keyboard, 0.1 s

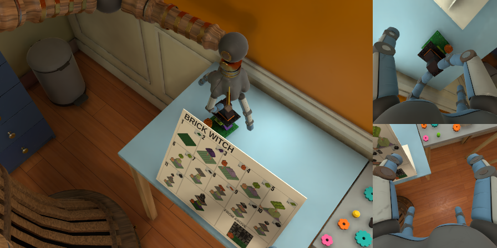R 168 961 93, 45 87 20, -15 29 -94, 195, tips 0 -110 179, 109 0 179, 0 109 179, -109 0 179. L 110 1068 707, -1 100 0, -76 0 -65, 26, tips 0 23 161, 116 0 177, 0 -22 162, -121 0 176. Base. Camera 1198, -2 86 51, 100 2 0

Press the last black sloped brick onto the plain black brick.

L> f2 x15
